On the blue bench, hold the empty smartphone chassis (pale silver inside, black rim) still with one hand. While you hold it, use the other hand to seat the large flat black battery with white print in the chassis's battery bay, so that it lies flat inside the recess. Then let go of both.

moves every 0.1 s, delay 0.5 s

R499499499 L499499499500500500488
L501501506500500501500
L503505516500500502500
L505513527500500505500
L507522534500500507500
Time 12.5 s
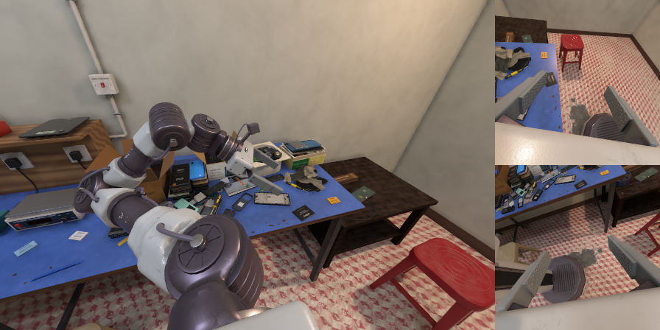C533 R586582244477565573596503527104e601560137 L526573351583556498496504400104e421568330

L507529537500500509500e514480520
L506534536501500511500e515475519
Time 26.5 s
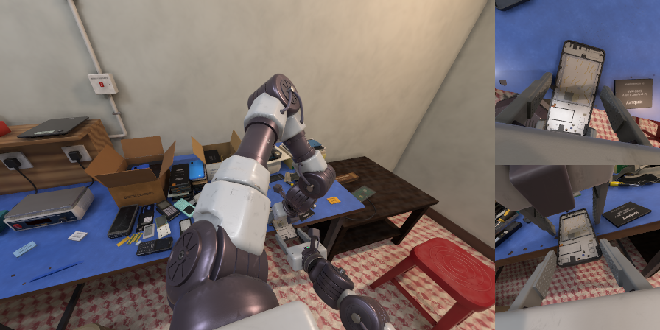C533 R541640354475539588596500528075e574610229 L536639370488591540596500527086e518522361

L514496505501519500500
L514497505501519499500
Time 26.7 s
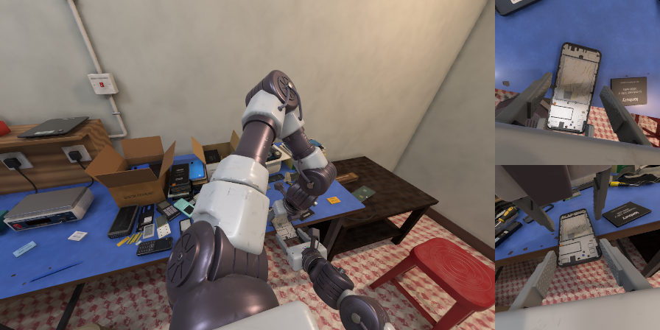C533 R541640354475539588596500527075e574610229 L538636371490590541597500523086e517521360

L513498504500519499500
L513498504500519499500
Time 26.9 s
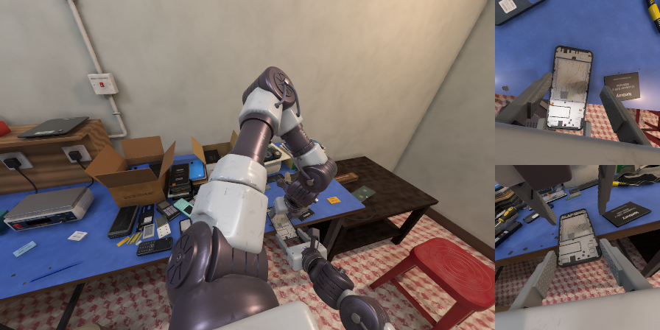C533 R541640354475539588596500528075e574610229 L540634372495591542599500512086e513520361

L513498504501519500500
L513499503501519500500
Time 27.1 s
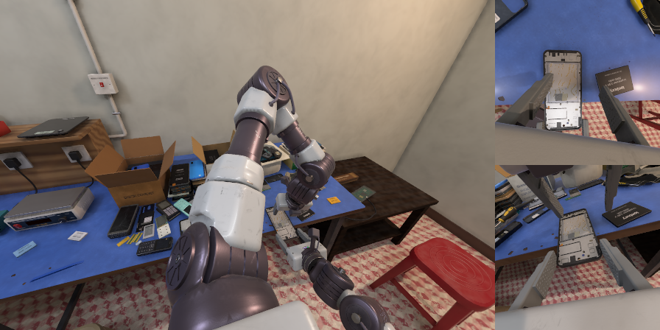C533 R541640354475539588596500527075e574610229 L544633374501590543600500498074e511520362

L513499503501519500500
L513500503500519499500
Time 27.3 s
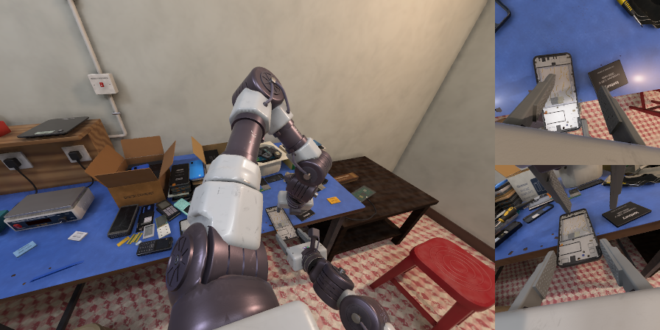C533 R541640354475539588596500528075e574610229 L547633375507590543599500484074e506522363

L512500503500519499500
L513500503500519500500
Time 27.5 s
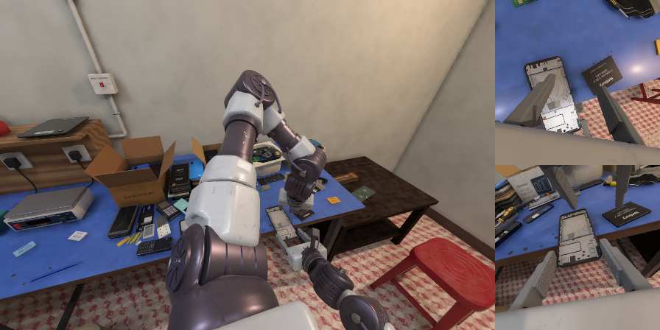C533 R541640354475539588596500527075e574610229 L550633376513590541596499471074e502524364

L514501503501519500500
L514502503501519500500
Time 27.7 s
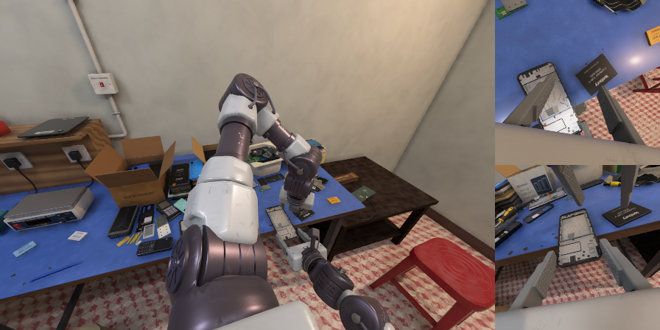C533 R541640354475539588596500528075e574610229 L552633377518590539591500458074e498526365

L513503503500519499500
L512503504500516499500
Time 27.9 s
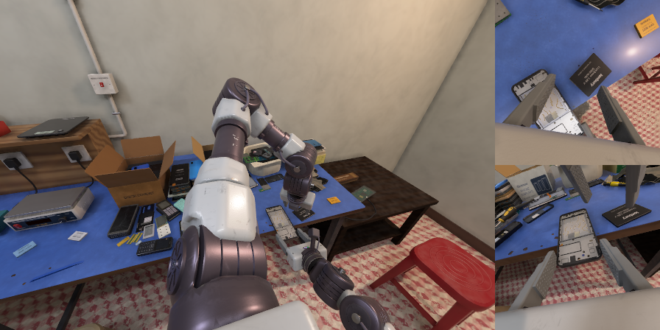C533 R541640354475539588596500528075e574610229 L555633378524590536584499446074e492529366

L510505503501512500500
L508507502501508500500
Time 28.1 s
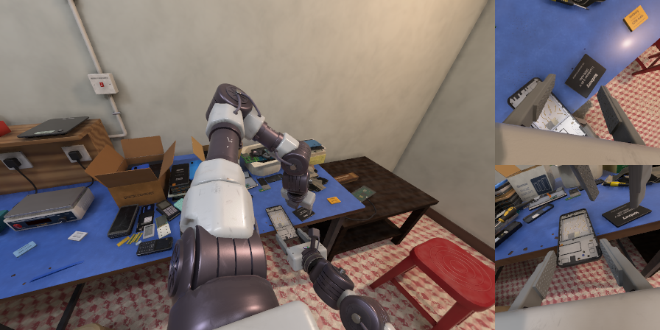C533 R541640354475539588596500527075e574610229 L558634379528590533576500435074e490531367

R500499498 L506506501500505500500
hold
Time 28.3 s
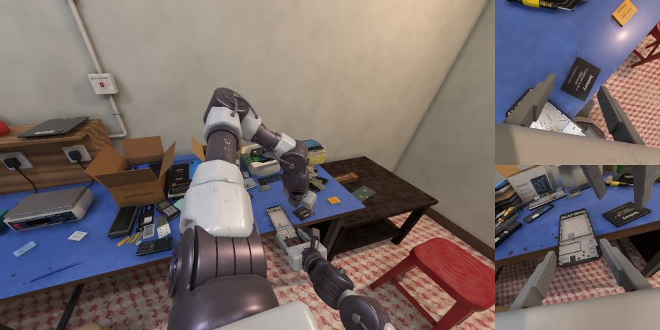C533 R541640354475539588596500528075e574610229 L561634380533590529566500425074e487534367

L500499499
hold
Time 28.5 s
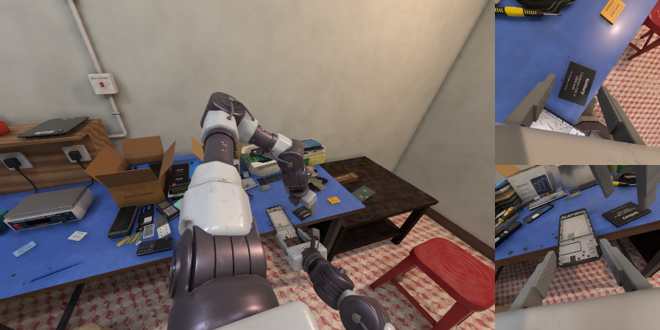C533 R541640354475539588596500527075e575610229 L564636381536590525556500417074e488535368

hold
L499499499
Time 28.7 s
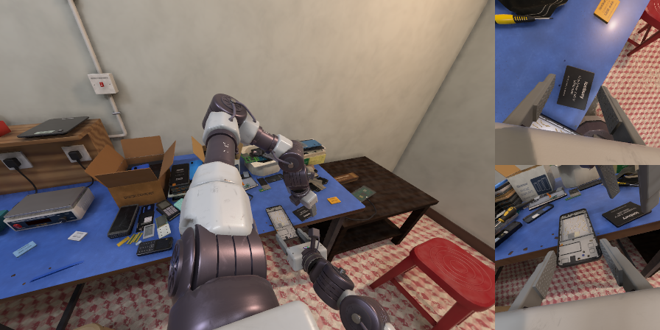C533 R541640354475539588596500527075e574610229 L565637381537590523553500415074e489537368

L499501499
L498503498
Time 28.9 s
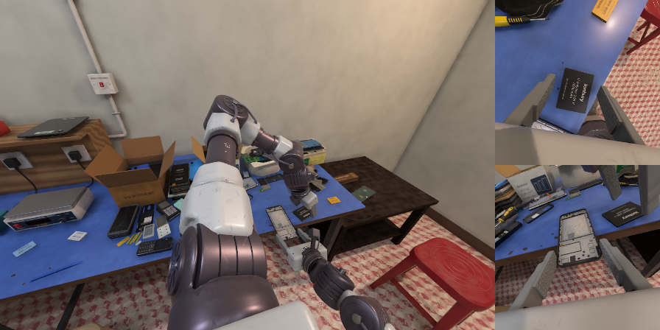C533 R541640354475539589596500527075e574610229 L566638381537590523552500415074e489537368

L498504498
L498504498
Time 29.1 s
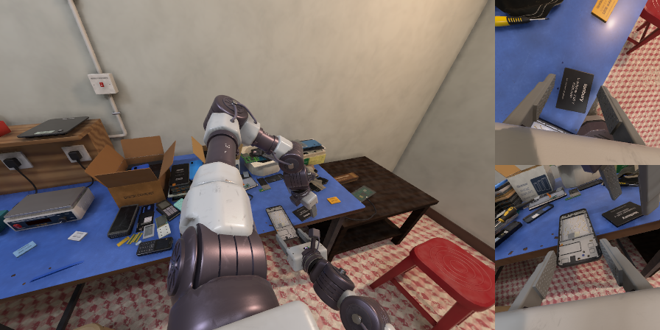C533 R541640354475539589596500527075e574610229 L566638381537590523552500415074e489537368

L498503499
L499502499
L499502499
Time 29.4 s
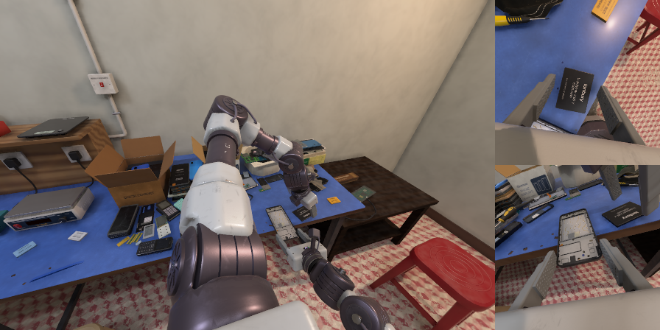C533 R541640354475539589596500527075e574610229 L566638381537590523552500415074e489537368

L499503499
L499503499
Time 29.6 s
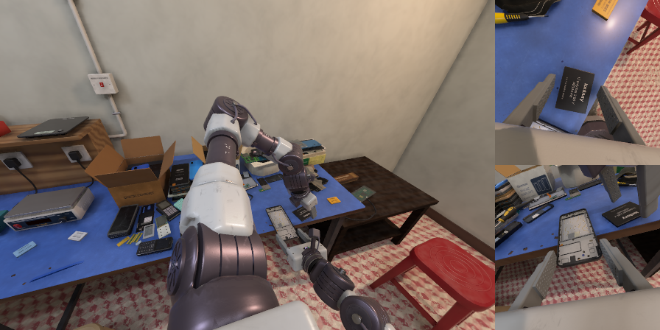C533 R541640354475539589596500527075e574610229 L566640381537590523552500415074e489538368

L499503499
L499499499
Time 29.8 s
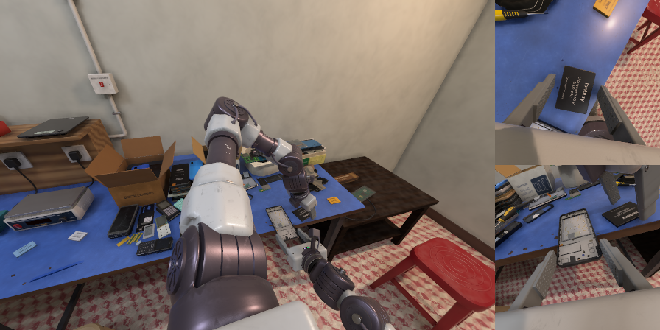C533 R541640354475539589596500527075e574610229 L565641381537590523552500415074e489538368

hold
hold
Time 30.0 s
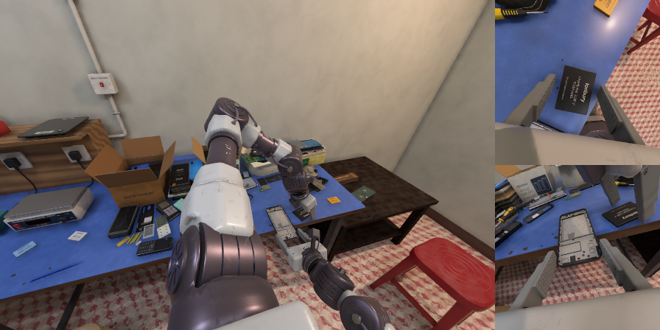C533 R541640354475539589596500527075e574610229 L565641381537590523552500415074e489539368

hold
hold
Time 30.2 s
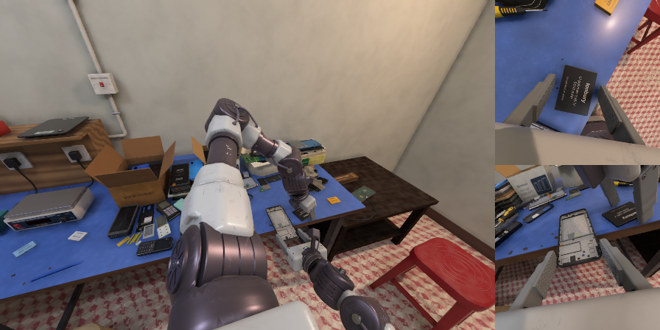C533 R541640354475539588596500527075e574610229 L566642381537590523552500415074e490539369

hold
L499499499500500500490
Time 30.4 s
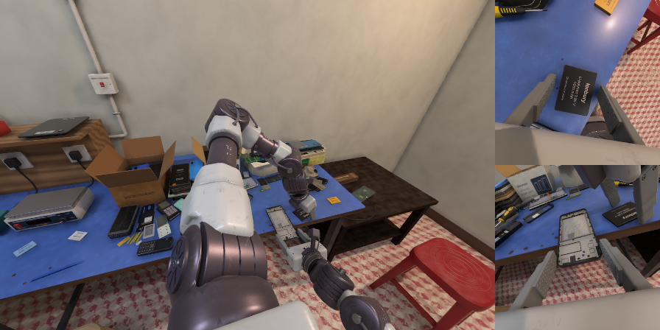C533 R541640354475539588596500528075e575610229 L566642381537590523552500415074e490539369

L499499499500500500490
L499498499500500500474
L500498499
hold
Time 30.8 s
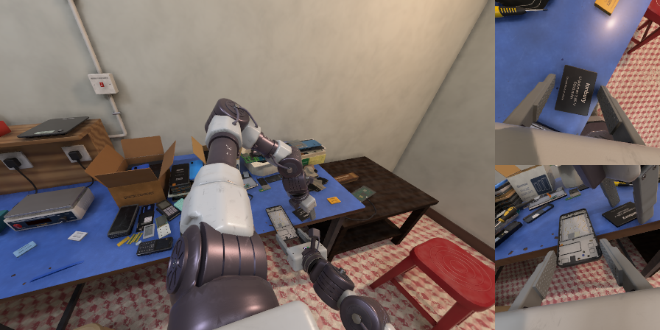C533 R541640354475539588596500528075e574610229 L566642381537590523552500415074e490539368

hold
hold
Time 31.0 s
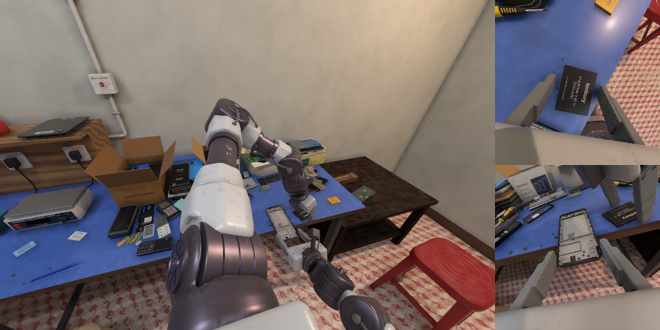C533 R541640354475539588596500528075e574610229 L565642381537590523552500415067e490539368

hold
hold
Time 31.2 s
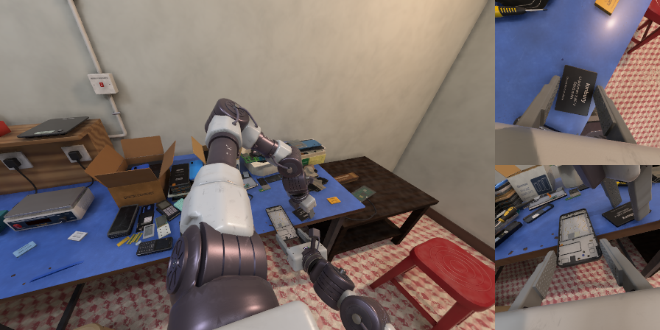C533 R541640354475539588596500528075e574610229 L566642381537590523552500415057e490539368

hold
L498498499
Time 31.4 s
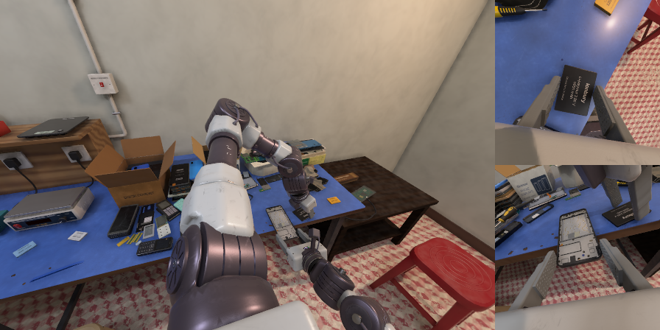C533 R541640354475539589596500528075e574610229 L566642381537590523552500415057e490539368

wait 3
L497492498501497499500
L494486498501492499500
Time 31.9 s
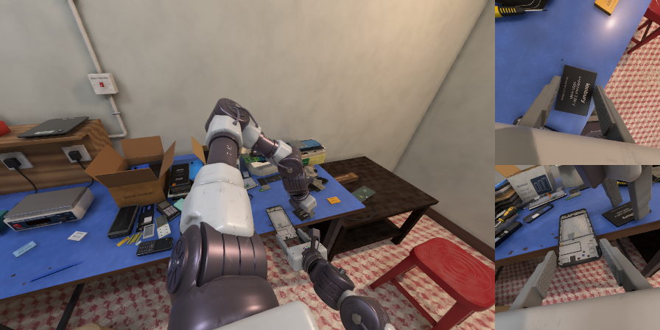C533 R541640354475539589596500528075e574610229 L566642381537590523552500415057e490539368

L490484498500487500500
L486486497500483500500
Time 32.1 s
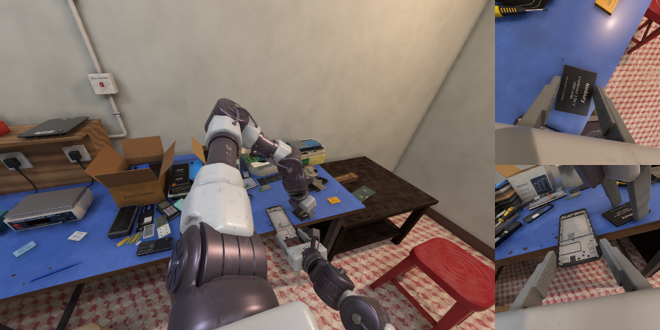C533 R541640354475539589596500527075e574610229 L565642381537590523552500415057e489539368

L485489497500481500500
L484492497500481500500
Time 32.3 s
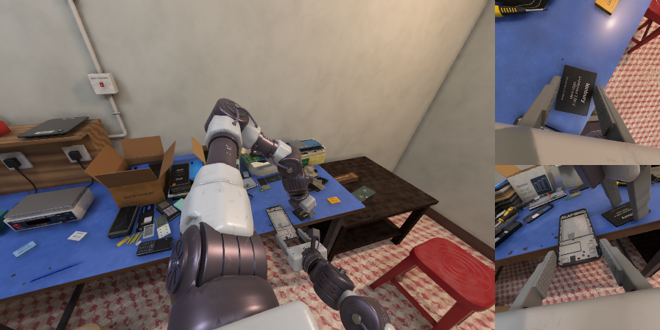C533 R541640354475539589596500527075e574610229 L565642381537590523552500415057e489539368

L484494497500481501500
L485494496500481500500
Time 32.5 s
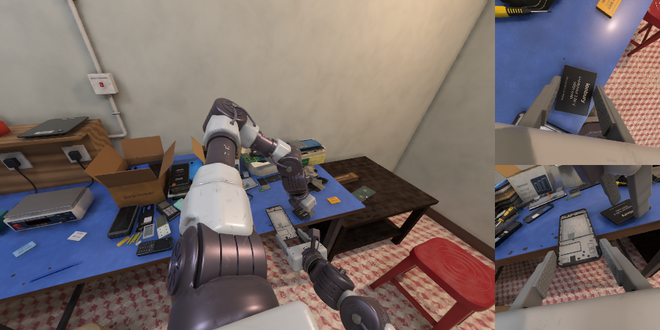C533 R541640354475539589596500527075e574610229 L564639381536590526558500419057e488537368

L485495496500481500500
L485496497500481500500
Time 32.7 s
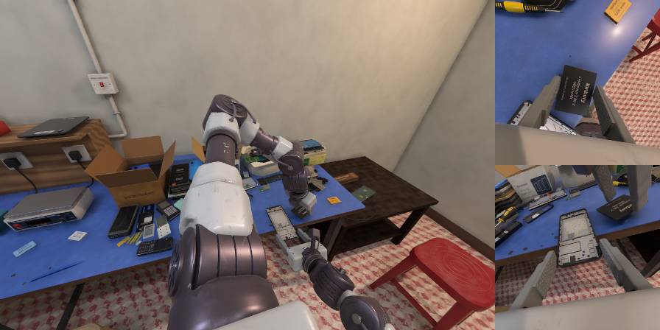C533 R541640354475539589596500528075e574610229 L561636380533589530568499427057e489535367

L485498496500481500500
L485498496500481500500
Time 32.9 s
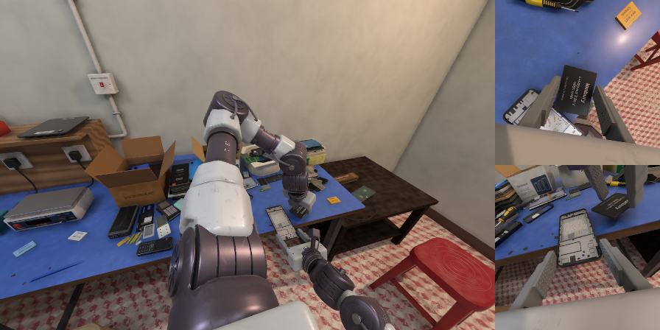C533 R541640354475539588596500528075e574610229 L558635380528590534578499437057e491532367

L485498496500481500500
L484498496500481500500
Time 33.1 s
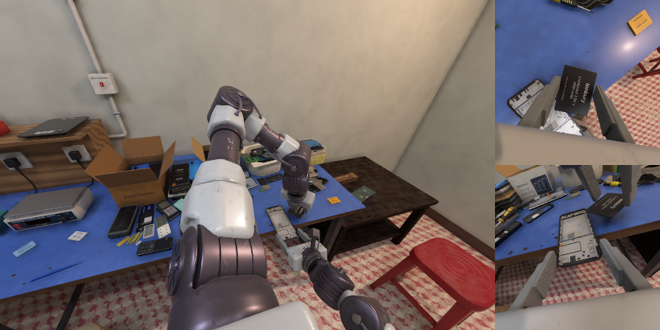C533 R541640354475539588596500528075e574610229 L554634379522590539587499451057e494529366

L484499495500480500500
L484500494500480500500
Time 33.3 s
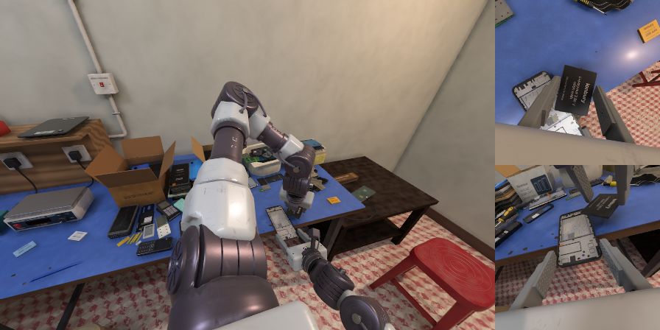C533 R541640354475539589596500527075e574610229 L552634379518590541592499461057e498527365

L483501494499481500500
L482502494499482500500
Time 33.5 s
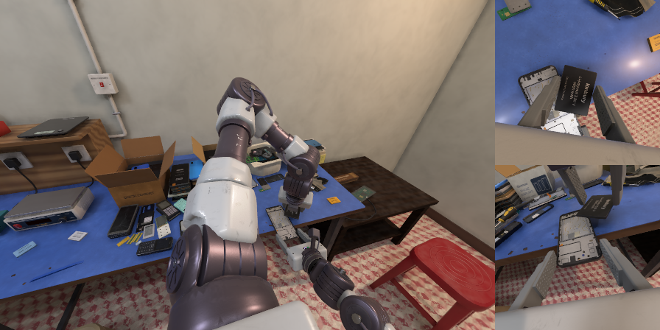C533 R541640354475539589596500528075e574610229 L548633378511590543597499477057e502525364

L483504494500483501500
L485505495500486501500
